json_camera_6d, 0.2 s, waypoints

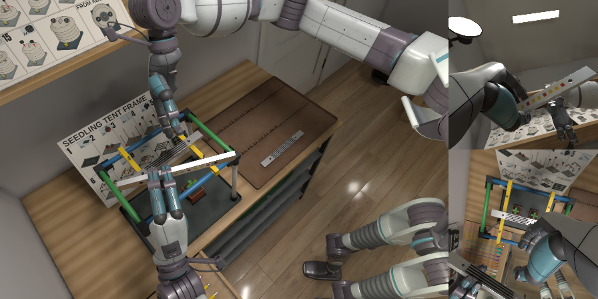R -117 -54 673, 32 95 -8, -23 16 96, 40, tips 22 28 153, 34 88 154, 9 88 154. L -130 58 600, -28 -87 40, -4 43 90, 19, tips 21 -39 153, 33 -79 155, 9 -79 154. Base. Camera 1003, -1 -57 -82
{"right": {"position": [-0.117, -0.054, 0.673], "rotation": [-0.921, 0.284, -0.265, -0.227, 0.161, 0.961], "gripper": 0.040, "thumb": [0.022, 0.028, 0.153], "index": [0.034, 0.088, 0.154], "middle": [0.009, 0.088, 0.154]}, "left": {"position": [-0.130, 0.058, 0.600], "rotation": [0.959, -0.237, 0.153, -0.038, 0.430, 0.902], "gripper": 0.019, "thumb": [0.021, -0.039, 0.153], "index": [0.033, -0.079, 0.155], "middle": [0.009, -0.079, 0.154]}, "base": [0.000, 0.000, 0.000]}

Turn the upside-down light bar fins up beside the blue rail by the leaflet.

{"right": {"position": [-0.108, -0.049, 0.661], "rotation": [-0.938, 0.263, -0.226, -0.144, 0.297, 0.944], "gripper": 0.040, "thumb": [0.022, 0.027, 0.153], "index": [0.034, 0.088, 0.154], "middle": [0.009, 0.088, 0.154]}, "left": {"position": [-0.129, 0.058, 0.599], "rotation": [0.959, -0.238, 0.153, -0.037, 0.429, 0.903], "gripper": 0.005, "thumb": [0.026, -0.074, 0.139], "index": [0.031, -0.058, 0.147], "middle": [0.008, -0.062, 0.146]}, "base": [0.000, 0.000, 0.000]}
